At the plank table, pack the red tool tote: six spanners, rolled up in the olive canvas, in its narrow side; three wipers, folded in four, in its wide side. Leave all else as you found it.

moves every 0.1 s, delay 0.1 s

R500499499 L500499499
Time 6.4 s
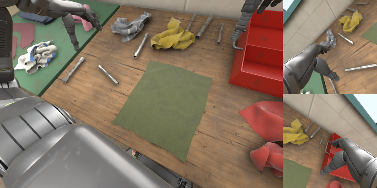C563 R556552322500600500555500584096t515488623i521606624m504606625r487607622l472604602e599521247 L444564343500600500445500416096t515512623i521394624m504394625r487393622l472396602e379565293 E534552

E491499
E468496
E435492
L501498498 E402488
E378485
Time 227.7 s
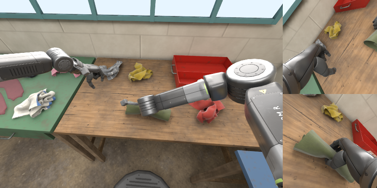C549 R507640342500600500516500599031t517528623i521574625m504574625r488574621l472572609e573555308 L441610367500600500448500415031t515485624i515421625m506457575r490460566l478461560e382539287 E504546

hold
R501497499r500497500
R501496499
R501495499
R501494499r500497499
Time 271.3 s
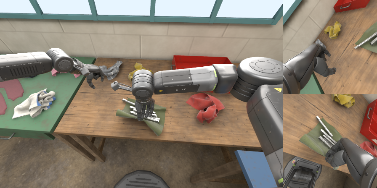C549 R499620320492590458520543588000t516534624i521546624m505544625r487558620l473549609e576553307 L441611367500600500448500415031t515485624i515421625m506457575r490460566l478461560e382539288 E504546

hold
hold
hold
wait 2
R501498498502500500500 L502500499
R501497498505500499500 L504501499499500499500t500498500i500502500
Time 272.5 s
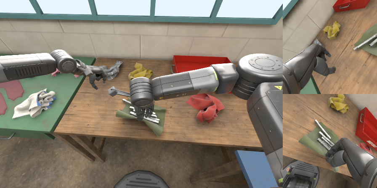C549 R499620320495596473520528594000t516534624i521546624m505544624r487558620l473549609e575550307 L445613367502600498449499414026t515481624i515425625m506457574r490460566l479461560e384540290 E504546

R500497497516500497500 L512509499497499498500t501491499i501509499m500500499r500500499l500500499
R500497497516500497500 L512509499498499498500t499504501i499497501m500500502r500500501l500500501
R501497498517500497500 L512509499498498498500t500497500i500504500
R500497498517500497500 L512509499497498498500t501486496i502514496m500500498r500500498l500500499
R500497497516500497500 L512510498497499498500t500497501i500503501m500500501r500500501l501500501
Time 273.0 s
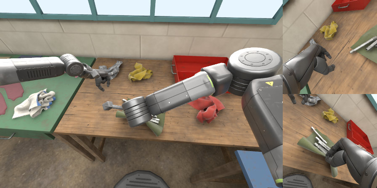C549 R499619321500600502521498598000t516534624i521546624m505544624r487558620l473549609e568548309 L451619367506600493451497413013t515474624i515433625m507457574r490460566l478461559e387542294 E504546

R500498497516500496500 L512510499498499498500t500497500i500503500m499500500r500500501l501500500
R500498498517500496500 L512509499498499498500t501491497i501509497m500500498r500499498l501500498
R500498498516499497500e481508501 L512508499497499497500t500501501i499499501m500500501r500500501l500500501
R501498497516499497500e485517501 L512509499497499497500t500496499i500504499m500499500r500500499l500500499e509503508
R501498497516500497500e484520500 L512510499498499498500t499506503i499493503m500500502r500500502l500500502e509503508
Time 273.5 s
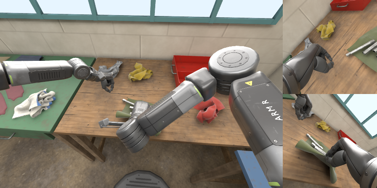C549 R499618321506595531519468593000t516534624i521546624m505544624r487558620l473549609e557548309 L457624367511599488452494412000t516462622i517446623m506457572r490459564l479461558e391545298 E504546

R500498497516500497500e476506499 L512509499498499498500t500500501i500501500
R500499498514500497500e467487497 L512512497498499498500t501488496i502512496m500500499r500500499l500500499
R500499498511500498500e465478495 L512514496498499499500t500499500i500501500m500500501r500501500l500501500
R501498499507500499500e475482495 L513516495t500495499i500504499m500500499r500500499l500500499
R502498499504500499500e484489496 L515517494t499504502i499495502m500500501r500500501l500500501
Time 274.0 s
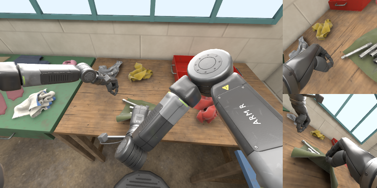C549 R499617321511583554516445582000t516534624i521546624m505544624r487558620l473549609e544548309 L463631366514598483454492412000t516460622i517448623m506457573r490460565l479461559e395548302 E504546

Re491495498 L516516492500500500500t500499500i500501500e507511505
R501498499501500500500 L518511491500499499500t501490496i502510496m500500498r500500498l501500498e504512503
L518506490t500502501i500498501m500500501r500500501l501500500e504508503
L518502490500498500500i499495502m500500501r500500501
L518500490500497500500
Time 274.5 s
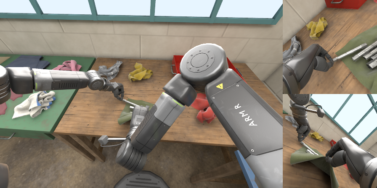C549 R499617322511581558516441579000t516534624i521546624m505544624r487558620l473549609e540545307 L471639362515597483454492411000t516460623i517448624m506457573r490460565l479461558e399552305 E504546

L518499490501497500500
L518499490500497500500
L518499490500497500500
L517499491500497500500
L517499490500497500500
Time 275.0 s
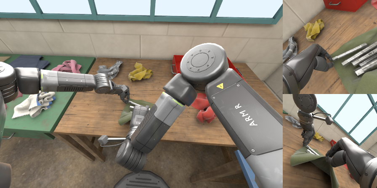C549 R499617321512581558516441579000t516534624i521546624m505544624r487558620l473549609e540545308 L480639357516597484459492409000t515464625i516443626m506457574r490460566l479461559e402553307 E504546

L516498491500497501500
L514499492
L510498495500498500500
L506499496
L504499497
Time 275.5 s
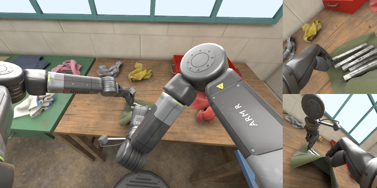C549 R499617321511581558516441579000t516534624i521546624m505544624r487558620l473549609e539545308 L487639354516597484463491407000t515464625i516443626m506457574r490460566l479461559e405555308 E504546

hold
hold
hold
L500498500
L500495501
L501492502e502493501
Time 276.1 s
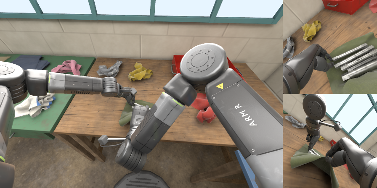C549 R499617321511581558516441579000t516534624i521546624m505544624r487558620l473549609e540545308 L487638353517597484464491407000t515464625i516443626m506457574r490460566l479461559e406555308 E504546

L505489503e504492502
L513488502501499500500e507494504
L520490501501498500500e513498507
L528493499502498500500e518502509
L533496499502498499500e523505510
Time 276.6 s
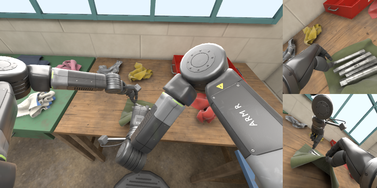C549 R499617321511581558516441579000t516534624i521546624m505544624r487558620l473549609e540545308 L493634355517597486465492407000t515464625i516443626m506457574r490460566l479461559e409553310 E504546

L532503497502498499500e522508509
L528506496501498500500
L519508494501498500500
R500499499 L511508493
R500500498 L505507491
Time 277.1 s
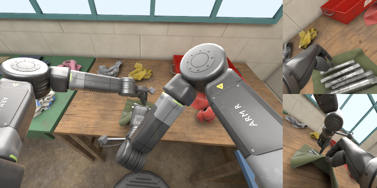C549 R499617321511581558516441579000t516534624i521546624m505544624r487558620l473549609e539545307 L506637353518598488469495405000t515464625i516443626m506457574r490460566l479461559e419557314 E504546

R500502498 L501505489
R501503499501499500500 L498502488
R501505499 L497500487
R501506498502499500500 L497500486t499503501
R501507498502498500500 L497500487t499504501
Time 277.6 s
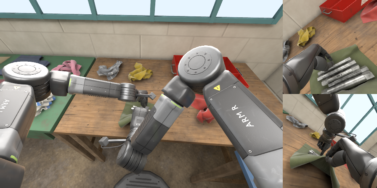C549 R498619321511580559515440579000t516534624i521546624m505544624r487558620l473549609e538546307 L506638348518598489468495405000t516461624i516443626m506457574r490460566l479461559e418559314 E504546

R501506498 L498500488t499505501
R501505499501499500500 L499500490
R501504499 L499500492t499506501
L499500495t499506501
R501500499 L500500496
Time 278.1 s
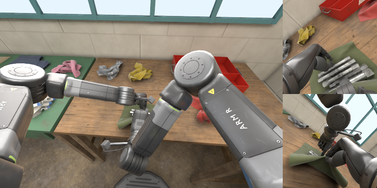C549 R498622321510579560513439578000t516534624i521546624m505544624r487558620l473549609e537549307 L505638344518598489469495405000t515462624i516443626m506457574r490460566l479461559e416560313 E504546

Lt499506501
Lt499506501
hold
hold
hold
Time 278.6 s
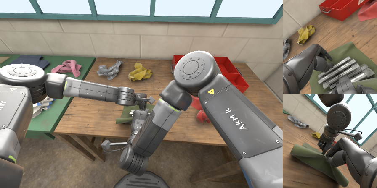C549 R499622321510579560513439578000t516534624i521546624m505544624r487558620l473549609e537549307 L505638343518598489469495405000t515464624i516443626m506457574r490460566l479461559e415560313 E504546

Lt500505502
hold
hold
L501500499498500501500e504495502
L501501500496499501500e506493503
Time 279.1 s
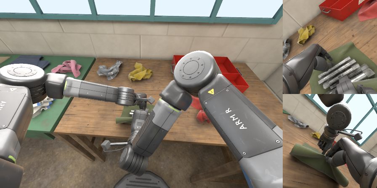C549 R499622321510579560513439578000t516534624i521546624m505544624r487558620l473549609e537549307 L504638343518598488469494405000t515464625i516443626m506457574r490460566l479461559e415560313 E504546

L501502501493498502500
L501502502491498503500
R500499499 L502502504489498504500
R500500499498500500500e507502502 L502502506489498504500t499504500
R501501500494500501500e514503503 L503501508491498503500
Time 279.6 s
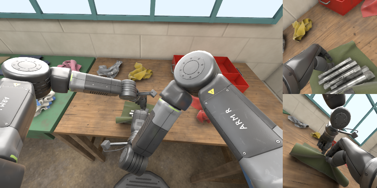C549 R498622321510579560513439578000t516534624i521546624m505544624r487558620l473549609e537549307 L505640344514595474473478406001t515466625i516444625m506457574r490460566l479461559e420556315 E504546

R502502501492501502500e519503504 L503501511494498502500
R501502501490501502500e523507504 L504500514t500498500i499496501
R501502502488501502500e529510504 L503499516t500496499i499494501
R501504502486501503500e531513503 L504499516500500500500i499493501
R501506502486502503500e528513502 L504499516
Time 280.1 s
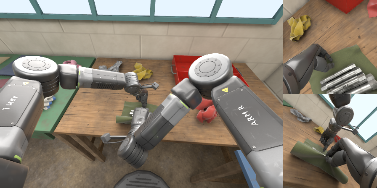C549 R499625322509589545516454587000t516534624i521546624m505544624r487558620l473549609e547552309 L506640351512593467475471408000t515466625i516446624m506457574r490460566l479461559e426556316 E504546

R501508503486502503500e524509501 L504500515t500499500i499493502
R502510503486501503500 L503499515
R502514503486501503500 L503499516i498492503
R502516503486502503500 L503500515i498492502
R501516503488502503500 L503501513i499492502
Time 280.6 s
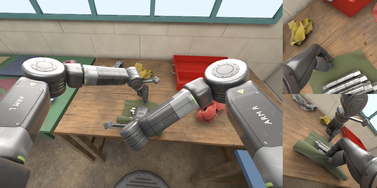C549 R499631323505598521521479596000t516534624i521546624m505544624r487558620l473549609e559556310 L508640359513593467475470408000t515464624i516445625m506456574r490460566l479461559e430558317 E504546

R501514503490501502500 L502500511
R501511502493500502500 L502500508i498489503
R501506501496500501500 L502500505
R501503500 Li498489502
Li498489502
